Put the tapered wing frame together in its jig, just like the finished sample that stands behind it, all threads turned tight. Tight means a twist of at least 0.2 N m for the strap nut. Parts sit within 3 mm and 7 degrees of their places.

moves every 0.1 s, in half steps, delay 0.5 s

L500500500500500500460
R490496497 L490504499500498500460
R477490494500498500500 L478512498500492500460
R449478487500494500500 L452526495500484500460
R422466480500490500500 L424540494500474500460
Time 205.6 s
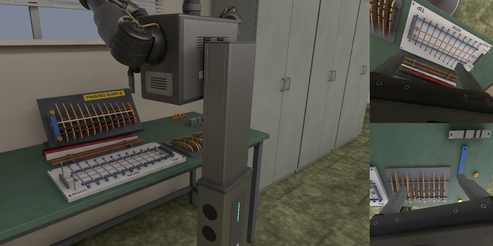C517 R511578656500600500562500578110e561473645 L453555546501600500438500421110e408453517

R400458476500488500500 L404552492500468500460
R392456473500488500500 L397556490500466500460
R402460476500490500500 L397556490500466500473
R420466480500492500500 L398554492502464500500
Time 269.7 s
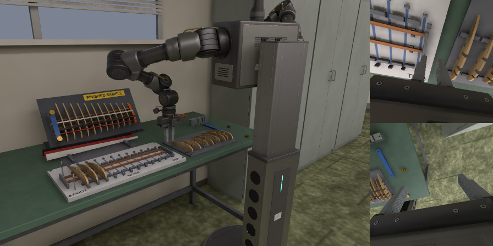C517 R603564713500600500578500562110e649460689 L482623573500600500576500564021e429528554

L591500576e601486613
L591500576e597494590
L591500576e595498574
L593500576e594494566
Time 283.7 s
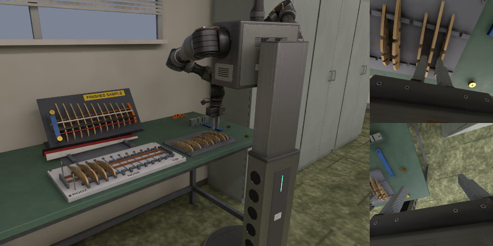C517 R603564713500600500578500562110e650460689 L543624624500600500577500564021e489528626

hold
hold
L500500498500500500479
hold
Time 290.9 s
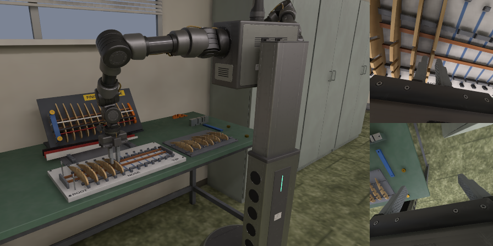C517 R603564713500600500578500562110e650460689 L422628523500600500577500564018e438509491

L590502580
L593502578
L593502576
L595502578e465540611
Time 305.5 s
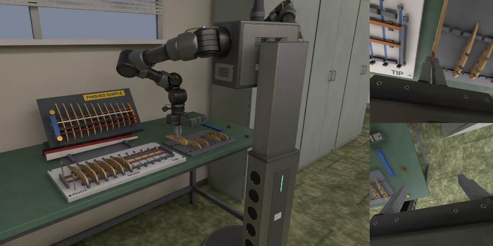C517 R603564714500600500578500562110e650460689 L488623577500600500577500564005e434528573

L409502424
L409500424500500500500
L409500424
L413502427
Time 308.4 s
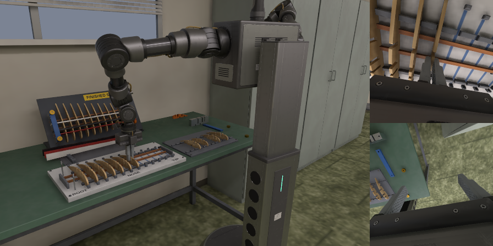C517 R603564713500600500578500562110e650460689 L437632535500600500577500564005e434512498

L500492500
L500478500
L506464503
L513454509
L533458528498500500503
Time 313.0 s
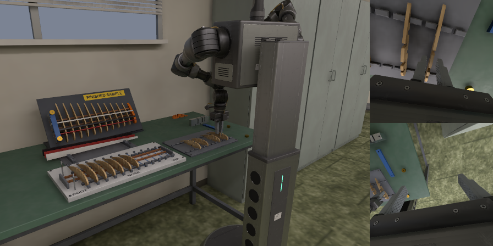C517 R603564713500600500578500562110e650460689 L549633628500600499577500564021e495535626

hold
hold
hold
hold
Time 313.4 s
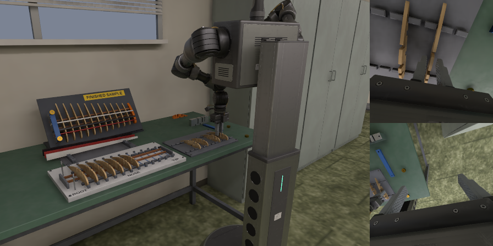C517 R603564713500600500578500562110e650460689 L549635628500600500577500564021e495537625

L500486500
L498472498
L487458489
L472452475
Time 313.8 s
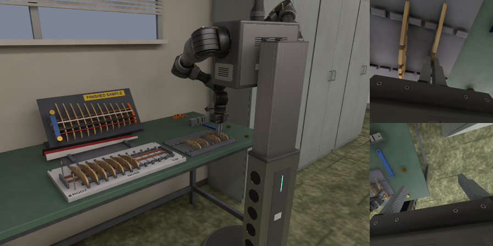C517 R603564713500600500578500562110e649460689 L549635628500600500577500564005e495537625

L446458456
L426470440e430474481
L411482429
L411492427
L411498427
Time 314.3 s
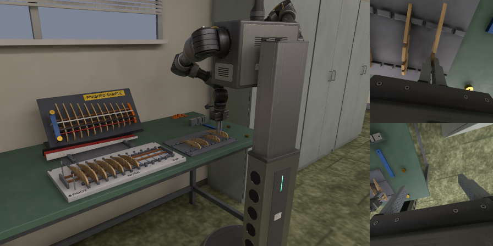C517 R603564714500600500578500562110e649460689 L548630627500600500577499564005e494534626

L411500427
L411498425
L411498425e411496427
L411500427e410494415
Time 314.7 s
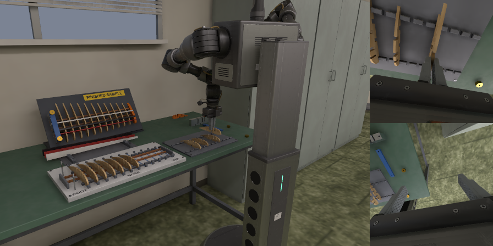C517 R603564713500600500578500562110e650460689 L535623616500600501577499564005e480528623

L411502427
L413502427e403506368
L411502425e405506342
L409500424e415496327
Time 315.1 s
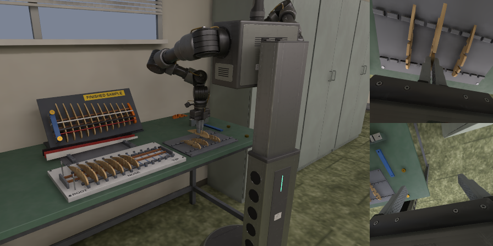C517 R603564714500600500578500562110e650460689 L517623602501600500577499564005e462529611

L411500425
L411502427
L411502425
L413500425
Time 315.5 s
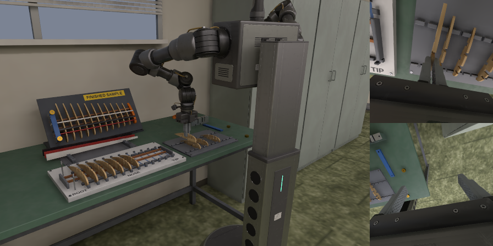C517 R603564714500600500578500562110e650460689 L500623587501600500577499564005e443529590

L413500425
L413500427
L411502427
L413502427
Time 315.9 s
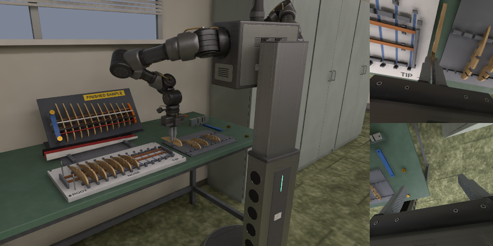C517 R603564713500600500578500562110e650460689 L482623573501600500576499564005e428526555

L419502431
L431510443498500502500
L446522456
L470526477
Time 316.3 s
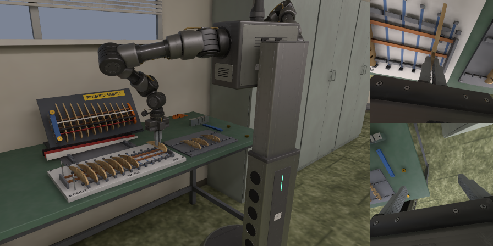C517 R603564713500600500578500562110e650460689 L464623558500600501576499565005e427519521

L489524491500500500500
L498514500
hold
L502500498
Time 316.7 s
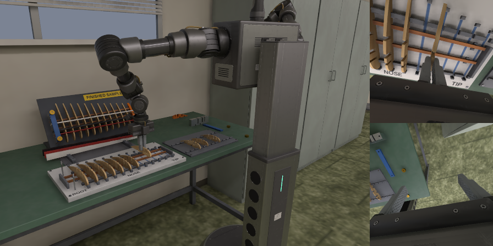C517 R603564713500600500578500562110e650460689 L448624544500600500576500564005e433512501

hold
hold
hold
L500504502
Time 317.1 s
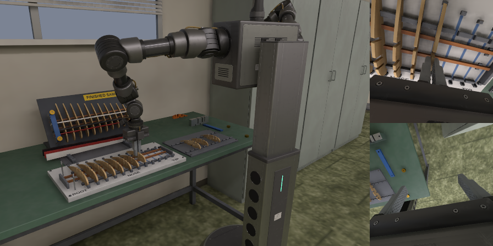C517 R603564713500600500578500562110e650460689 L444629541500600500577500564005e433513501

L500510502
L500514500
L500514500
L500512500
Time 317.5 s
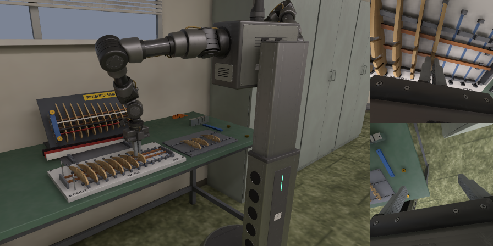C517 R603564713500600500578500562110e650460689 L444629541500600500576500564005e433513501

L500512500
hold
L500504500
hold
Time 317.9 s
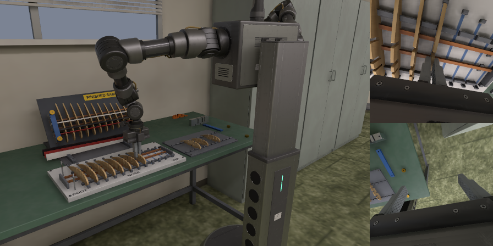C517 R603564713500600500578500562110e650460689 L444631541500600500576500565005e433514502

hold
L500504500500500498513
hold
hold
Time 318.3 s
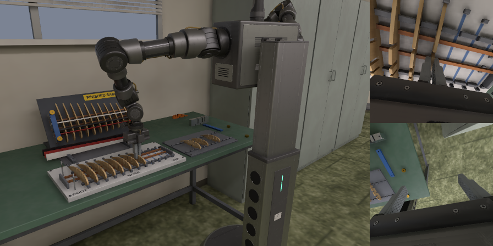C517 R603564713500600500578500562110e650460689 L444632541500600500576500564005e432514503

hold
L500496500
L500486500
L502472500
L507458507
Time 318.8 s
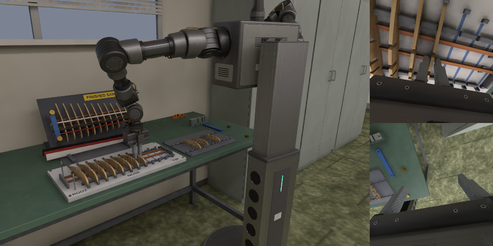C517 R603564713500600500578500562110e650460689 L444633541501600500576500565018e432515503

L519454514500500500503
L546466539
L574488562e473520572
L589500575
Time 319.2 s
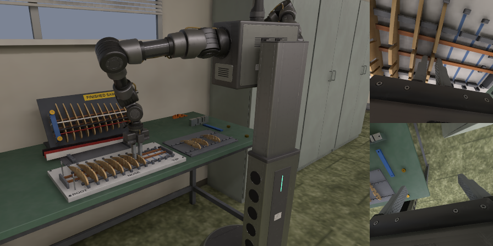C517 R603564713500600500578500562110e650460689 L444632541501600500576500564018e432514503

L591502578
L593502576
L593502576
L593502576e503546673
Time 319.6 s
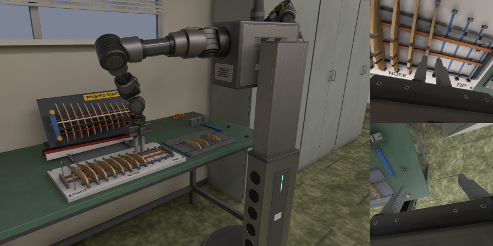C517 R603564713500600500578500562110e649460689 L448624544501600500576499565021e433512501

L595502576
L593502578500500502500
L593502576
L591502576500500500500
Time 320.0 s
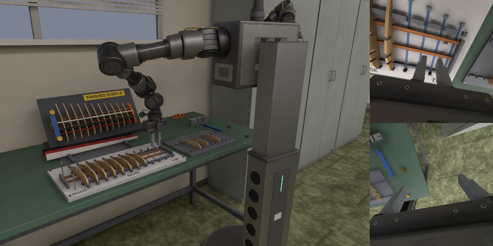C517 R603564714500600500578500562110e650460689 L466624560501600500576500565021e427520524

L589502571e577518651
L578500562e576508626
L563500551
L545500537
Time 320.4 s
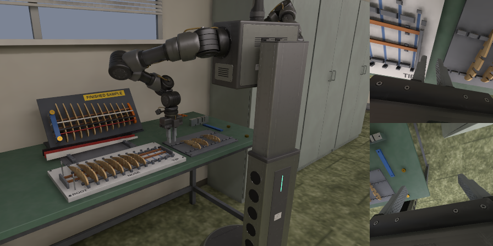C517 R603564713500600500578500562110e649460689 L485625574500600500576500564021e430529559

L528502521
L513500509502500500500
hold
hold
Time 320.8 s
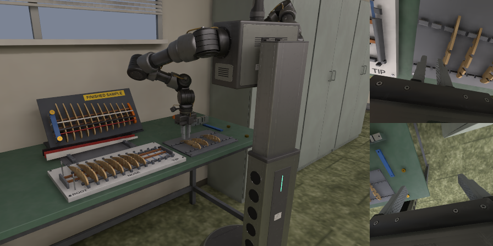C517 R603564713500600500578500562110e649460689 L502625589500600500577500564021e445534590

hold
hold
L498514500
L498528500
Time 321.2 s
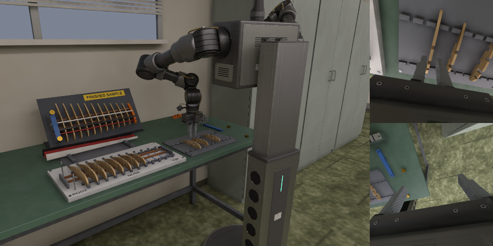C517 R603564714500600500578500562110e650460689 L509625594500600500576500564021e452535599

L498538498
L498540498
L498534498
L500526500
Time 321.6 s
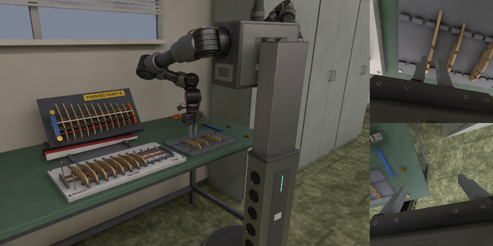C517 R603564713500600500578500562110e650460689 L509625594500600500577500564021e452535599

hold
L500504500
L500500500
L500500500500500500479
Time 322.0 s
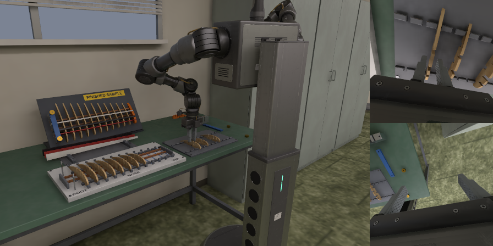C517 R603564713500600500578500562110e650460689 L508633594500600500576500564021e451540596

hold
hold
hold
hold
hold
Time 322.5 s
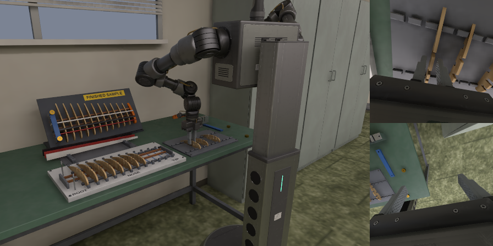C517 R603564713500600500578500562110e650460689 L508635594500600500577500564021e451542594

hold
hold
L500486500
L498472498
